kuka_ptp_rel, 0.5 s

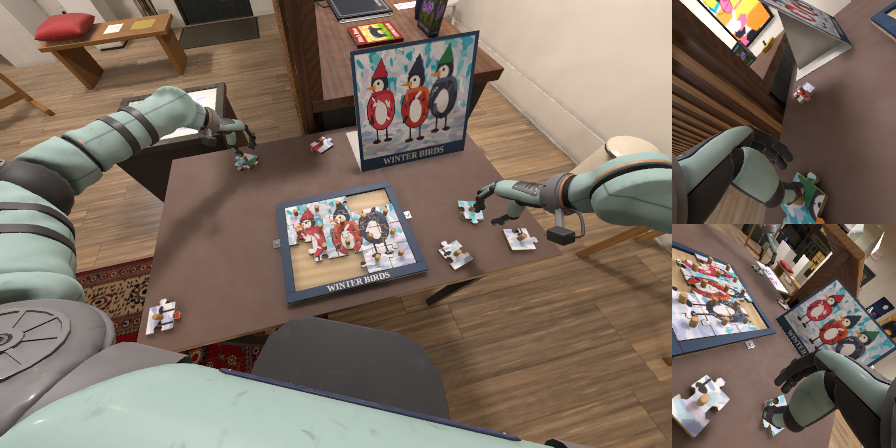R joints 58 89 -59 125 89 -48 30, 450 -262 113, 0 1 -100, 77 64 0, 26, tips 13 20 104, 20 59 106, 6 59 105. L joints 58 70 -54 71 112 -53 -8, 610 371 71, -1 -1 -100, -88 47 0, 26, tips 13 -20 104, 20 -59 105, 5 -59 106. Torso joints 220. Camera 144 -6 528, 48 13 -87, 18 -98 -4

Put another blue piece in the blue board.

R: GRIP(26.7)
L: PTP_REL {A1 0.25, A2 -0.02, A3 -0.47, A4 -3.58, A5 -2.55, A6 1.60, A7 4.26}
L: GRIP(26.3)
